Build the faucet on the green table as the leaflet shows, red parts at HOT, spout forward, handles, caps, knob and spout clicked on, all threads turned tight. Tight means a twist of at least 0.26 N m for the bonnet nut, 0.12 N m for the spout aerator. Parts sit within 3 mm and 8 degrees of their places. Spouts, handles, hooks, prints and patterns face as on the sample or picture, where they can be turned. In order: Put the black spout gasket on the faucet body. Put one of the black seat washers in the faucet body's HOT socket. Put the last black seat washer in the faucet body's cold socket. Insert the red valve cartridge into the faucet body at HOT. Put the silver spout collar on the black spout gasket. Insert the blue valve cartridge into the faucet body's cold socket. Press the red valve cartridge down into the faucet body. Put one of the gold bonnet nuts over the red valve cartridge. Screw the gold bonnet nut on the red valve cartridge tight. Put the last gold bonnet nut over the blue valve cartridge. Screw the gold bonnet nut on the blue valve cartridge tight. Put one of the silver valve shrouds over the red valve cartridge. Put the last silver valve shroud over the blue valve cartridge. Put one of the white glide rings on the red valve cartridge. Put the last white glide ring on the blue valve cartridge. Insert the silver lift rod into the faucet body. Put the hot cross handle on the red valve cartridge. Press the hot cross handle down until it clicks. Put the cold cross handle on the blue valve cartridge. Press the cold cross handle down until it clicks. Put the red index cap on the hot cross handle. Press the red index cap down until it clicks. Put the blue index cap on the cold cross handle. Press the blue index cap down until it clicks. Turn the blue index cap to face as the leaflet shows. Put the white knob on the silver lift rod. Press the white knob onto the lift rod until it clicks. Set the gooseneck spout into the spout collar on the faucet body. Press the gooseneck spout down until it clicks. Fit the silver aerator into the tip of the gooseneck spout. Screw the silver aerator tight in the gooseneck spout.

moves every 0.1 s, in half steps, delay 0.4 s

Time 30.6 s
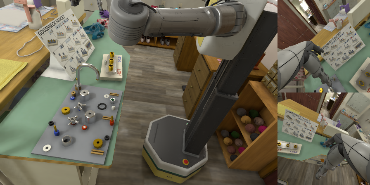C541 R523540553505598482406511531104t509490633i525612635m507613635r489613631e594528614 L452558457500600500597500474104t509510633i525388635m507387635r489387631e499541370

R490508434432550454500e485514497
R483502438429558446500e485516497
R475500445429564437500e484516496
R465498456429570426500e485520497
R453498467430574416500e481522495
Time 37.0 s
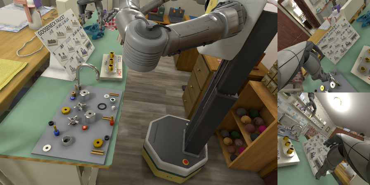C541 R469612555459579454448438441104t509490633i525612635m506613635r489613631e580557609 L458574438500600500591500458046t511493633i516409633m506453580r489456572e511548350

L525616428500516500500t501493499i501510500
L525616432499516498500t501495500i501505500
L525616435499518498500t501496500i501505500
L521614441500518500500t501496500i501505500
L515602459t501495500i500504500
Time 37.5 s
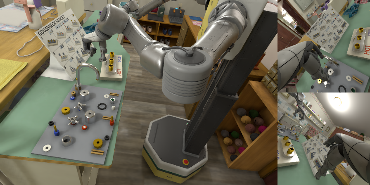C541 R469612555459579454448438441104t509490633i525612635m506613635r489613631e580557609 L465604416499600500581500441022t515477623i517425624m506453580r489456572e534552328

L510590478500504500500t501495500
L505568493t500499500
L503544498t500495499i501506498m500499499r500500499
L503520501t500498500i500501500m500499501r500501500
Lt500496499i500503499m500500501
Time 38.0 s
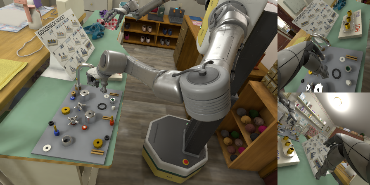C541 R469612555459579454448438441104t509490633i525612635m506613635r489613631e580557609 L470634402500600500573500431011t516470622i518432624m506454580r489456572e546558322

Lt500499500i499498500
hold
Lt500501500
hold
L503496501
hold
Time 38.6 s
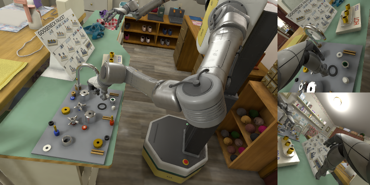C541 R469612555459579454448438441104t509490633i525612635m506613635r489613631e580557609 L471643401500600500572500431006t517465622i518433623m506453580r489457572e547565323

L503496501
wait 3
L502518499
L501538497
L501550497
L502552499
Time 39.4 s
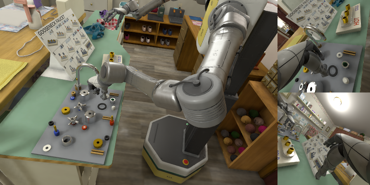C541 R469612555459579454448438441104t509490633i525612635m506613635r489613631e580557609 L471642401500600500572500431007t517466622i518433623m506453580r489457572e547565323

L503542501
L503526501501500502500
L503512501
hold
hold
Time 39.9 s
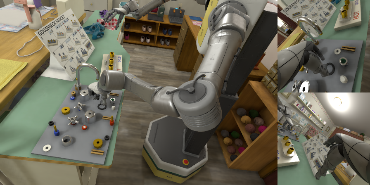C541 R469612555459579454448438441104t509490633i525612635m506613635r489613631e580557609 L470654401501600500572499431007t517466622i518433623m506453580r489457572e547574325

hold
hold
L502500499
hold
L503500501
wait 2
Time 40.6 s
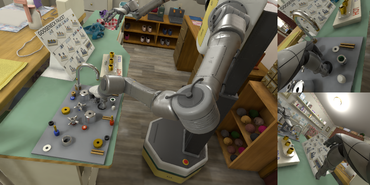C541 R469612555459579454448438441104t509490633i525612635m506613635r489613631e580557609 L470656401500600500572500431007t517466622i518433623m506453580r489457572e548575326

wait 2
L502500499
L502502499
L503504501
Li500499501
hold
Lt500498500i500501500
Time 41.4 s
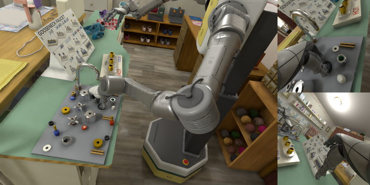C541 R469612555459579454448438441104t509490633i525612635m506613635r489613631e580557609 L470657401500600500572500431007t517466622i518433623m506453580r489457572e548575326

Lt500500501i500499501
hold
Lt500498500i500502501
Lt501495500i500503501
Li500504501
Lt501495500i500504500
L503502498t501495500i500504500
Lt501495500i501504500
Lt501495500i501504501
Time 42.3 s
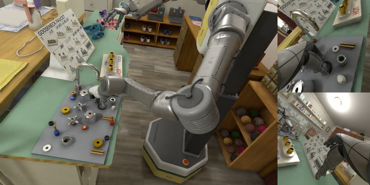C541 R469612555459579454448438441104t509490633i525612635m506613635r489613631e580557609 L470657401500600500572501431002t518462622i519435623m506453580r489457572e548576326

Lt500499500i500501500
Lt500496498i500503498m500499498r500499498
Li500504497m500500496r500500497
L502500499t501494498i501505498r500500497
Lm500500497r500500497
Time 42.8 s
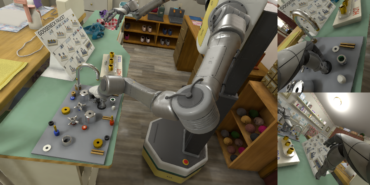C541 R469612555459579454448438441104t509490633i525612635m506613635r489613631e580557609 L470657401500600500572501431000t518457623i520439624m506453580r489457572e548576326

Lm500500497r500500497
L504502500m500500497r500500497
Lm500500497r500499497
Lm500500497r500499497
L503500501
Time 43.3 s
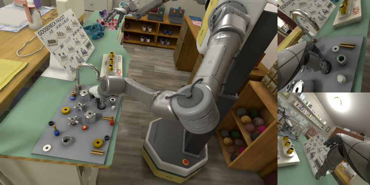C541 R469612555459579454448438441104t509490633i525612635m506613635r489613631e580557609 L470657401500600500572500431000t518457623i520439623m507453575r489457567e548576326

Lm500499498r500499498
hold
hold
L502476499
L502448499
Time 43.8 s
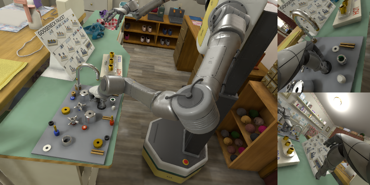C541 R469612555459579454448438441104t509490633i525612635m506613635r489613631e580557609 L470657401500600500572500431000t518457623i520439623m507453571r489456563e548576326

L502418499
L503396501
L503376505
L509372516
L524396553504500502500
L539426591508500507500
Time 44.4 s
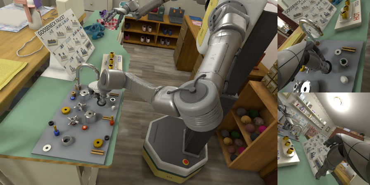C541 R469612555459579454448438441104t509490633i525612635m506613635r489613631e580557609 L470644401500600500572500431000t519456623i520439623m507452570r489455562e547564322

L548456615510500510500
L552476625510500510500
L544488632510500510500
L532496634510500510500
L516510636510500510500
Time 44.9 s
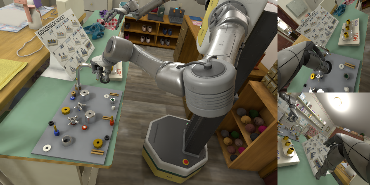C541 R469612555459579454448438441104t509490633i525612635m506613635r489613631e580557609 L475619412497600503572504431000t519456623i520439623m507452570r489455562e546555322

L502520635511500512500e449614615
L486532631511500512500e458598619
L473540624510500510500e469584618
L465544620509500511500e479572616
L463546612509500511500e489562608
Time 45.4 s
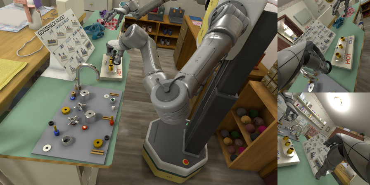C541 R469612555459579454448438441104t509490633i525612635m506613635r489613631e580557609 L483617447487598512572517433000t519456623i520439623m507452570r489455562e533585340

L466546593510500510500e498550592
L472546572508500509500e503538570
L485544539
L496540509
L499524494
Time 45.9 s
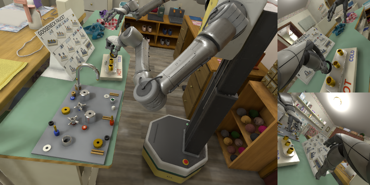C541 R469612555459579454448438441104t509490633i525612635m506613635r489613631e580556609 L476627482479596520570529435000t519456623i520439623m507452570r489455562e525607371

hold
hold
L501500497
hold
hold
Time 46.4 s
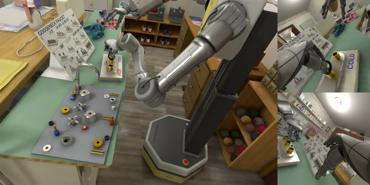C541 R469612555459579454448438441104t509490633i525612635m506613635r489613631e580557609 L472637493475594523569534436000t519456623i520439623m507452570r489455562e528613381

hold
hold
L502500496
L501500495
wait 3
L505506493509500508500
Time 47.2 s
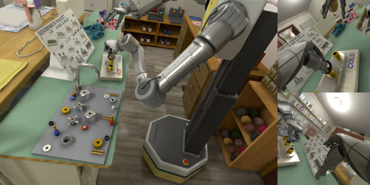C541 R469612555459579454448438441104t509490633i525612635m506613635r489613631e580557609 L472637492475594523569534436000t519456623i520439623m507452570r489455562e528614381

L509514488517500518500
L509514488512500514500
L505510493
L501506497
L498504501
L497500502
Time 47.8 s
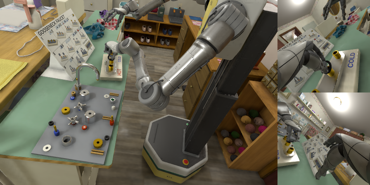C541 R469612555459579454448438441104t509490633i525612635m506613635r489613631e580557609 L473639491468590530566543438000t519456623i520439623m507452570r489455562e536619378

L496498505498500497500
L496500505491500489500
L493504504486500483500t502494497i500503499r500499500
L495504503483500482500
L497504502484500484500t503493497
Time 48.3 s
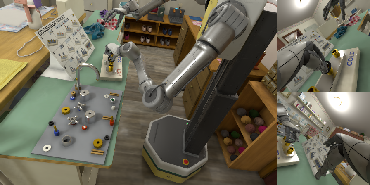C541 R469612555459579454448438441104t509490633i525612635m506613635r489613631e580557609 L472641491467590530565544439000t518456623i520439623m507452570r489455562e536619378

L497504499490500490500t502493497i500502499
Lt502493497
L499502498t502493498
Lt502493498
L501498497
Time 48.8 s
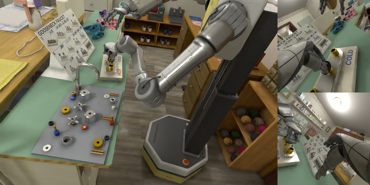C541 R469612555459579454448438441104t509490633i525612635m506613635r489613631e580557609 L472642492480596519570528435000t518458622i519440623m507452570r489454562e527613382

hold
hold
hold
hold
hold
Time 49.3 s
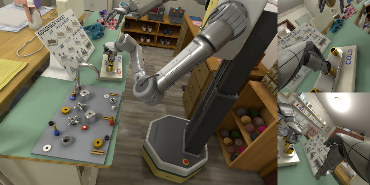C541 R469612555459579454448438441104t509490633i525612635m506613635r489613631e580557609 L472642492481597518571526434000t518457623i519440623m507452570r489454562e525612382

hold
hold
Lt502494497
Lt501497499i500501500
L500502500t500501500i500501500
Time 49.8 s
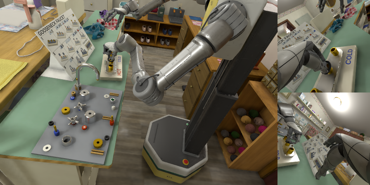C541 R469612555459579454448438441104t509490633i525612635m506613635r489613631e580557609 L472642492481597518571526434000t518457623i519440623m507452570r489454562e525612382

Li500499500
Lt500501500
Lt500501500i500498500
Lt500502500i500498500
Lt499507500i499495500m500500501r500500501
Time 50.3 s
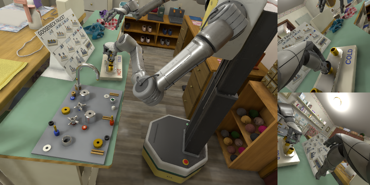C541 R469612555459579454448438441104t509490633i525612635m506613635r489613631e580557609 L471642492481597518571526434000t518457623i519440623m507452570r489454562e525612382

L501502497t498510500i499495500m500501505r500502505
Lt498510501m500501507r500501506
Lt499509501i500499500m500502505r500501506
Lm500501504r500501504
Lm500500502r500501503
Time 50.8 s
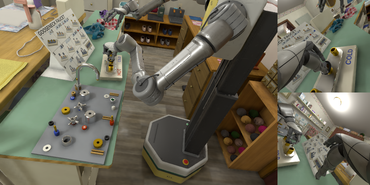C541 R469612555459579454448438441104t509490633i525612635m506613635r489613631e580557609 L471642492481597518571526434000t518459622i519436623m507452570r489454562e525612382

Lt499505502m500499502
Lm500499502
Lt499504502
hold
hold
L501488497t499503502
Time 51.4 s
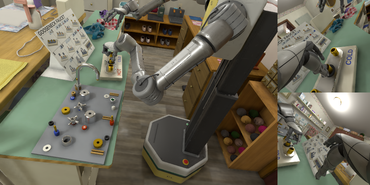C541 R469612555459579454448438441104t509490633i525612635m506613635r489613631e580557609 L471641492481597517571525434007t517467622i518433623m507454579r489456571e525612382

L501470495
L498450489t500499500
L495444480t501497499
L490456467
L489474460t501498499
L491488473
hold
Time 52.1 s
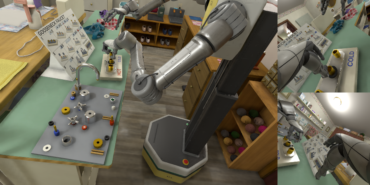C541 R469612555459579454448438441104t509490633i525612635m506613635r489613631e580557609 L471636491481597517571526434010t516469624i518433623m507453579r489456571e523610382

L501498497
hold
hold
Lt499503503i500496504m500500505
Lt497515510i499481511m499496522
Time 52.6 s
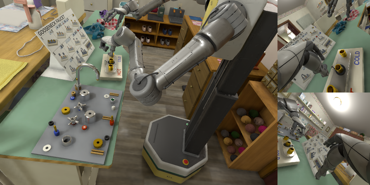C541 R469612555459579454448438441104t509490633i525612635m506613635r489613631e580557609 L469630485481597518571526434007t517466622i518433623m507453579r489456571e522605376

Lt494531512i502467512m498473545
Lt494536507i506465506m499449547
Lt495528500i506477499m501442528
Lt498514498i505490498m502465507
Lm501482500
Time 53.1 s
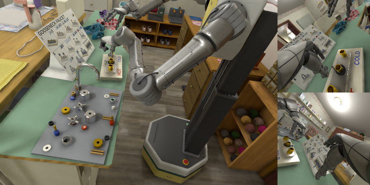C541 R469612555459579454448438441104t509490633i525612635m506613635r489613631e580557609 L469630485481597518571526434024t515476630i518419633m506452596r489456571e522605376

hold
L502494499t500497500i501500500m500504500
L502474496t501494500i500505500m500510500
L499452491t501491500i500508500m500512500
L488442463499498498500t502490500i500509499m500511500e475456473
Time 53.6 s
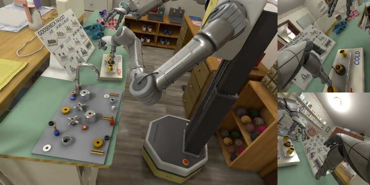C541 R469612555459579454448438441104t509490633i525612635m506613635r489613631e580557609 L469630485481597518571526434104t509510633i525388635m506389635r489456571e522605376

L476442431497494495500t502490500m500510500e480442449
L465446400497492495500t502490500i500505499m500510500
L460450382495492496500t502490500i500507500m500510500
L456454375494492494500t502490500i500510500m500511500
L457456377496492493500t502489500i500511500m500511500
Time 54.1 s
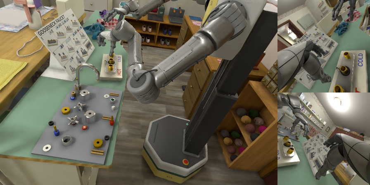C541 R469612555459579454448438441104t509490633i525612635m506613635r489613631e580557609 L466619477482597516572524435078t511496634i525400635m506405635r489456571e518597370

L456464375496492493500t502490500i500511500m500511500
L455474374494492494500t501491500i500510500m500505500
L454486372493492492500t501493501i500510500m500504500e528432440
L454498372493492492500t500499500i500504500e526436450
L454510372494490494500t500498500i500504500
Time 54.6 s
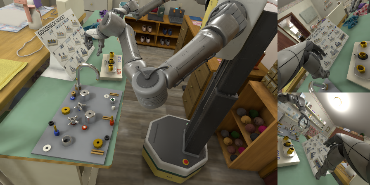C541 R469612555459579454448438441104t509490633i525612635m506613635r489613631e580557609 L454607445487598511578518440045t514480634i525414635m506422635r489456571e522578347

L455522374495490496500t500499500i500499500
L456534375496492493500t500495499i500502500m500502499r500500499
L456542380496492493500t500499500m501500500r500500501
L459550381494492494500t500499500i500501500m500501500r500500501
L460554382494492494500t500495500i500502500m500502500r500500498
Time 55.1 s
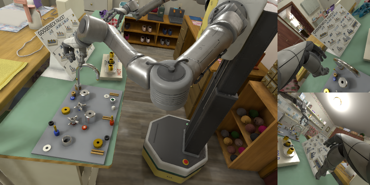C541 R469612555459579454448438441104t509490633i525612635m506613635r489613631e580557609 L442607413492599506583510445033t515474634i525423635m506426635r489456571e529565334

L460558387494490494500t500500501m500499500r501500500
L463560397495490496500t500498500m500501500r501500500
L474568427496494498500t500503500m500498500r500500501
L485572458
L495562484
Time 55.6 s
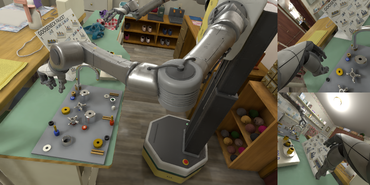C541 R469612555459579454448438441104t509490633i525612635m506613635r489613631e580557609 L430621380498600502587503451026t515469634i525425635m507428635r489456570e533561330

L502542499
L504520502
hold
hold
L503498501
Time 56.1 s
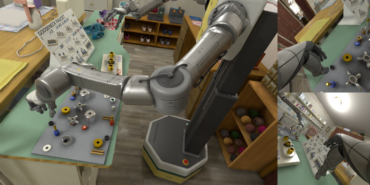C541 R469612555459579454448438441104t509490633i525612635m506613635r489613631e580557609 L424638366501600501589500454030t515472634i525426635m507426635r489456571e531569334

L503502501
L501516502
L500534500
L500546500
L502550499
L502540499498500501500
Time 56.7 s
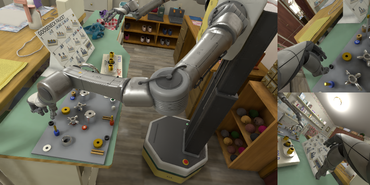C541 R469612555459579454448438441104t509490633i525612635m506613635r489613631e580557609 L425641366500600500589500454030t515472634i525426635m507426635r489456571e530572336

L503526501
L504512502
hold
hold
hold
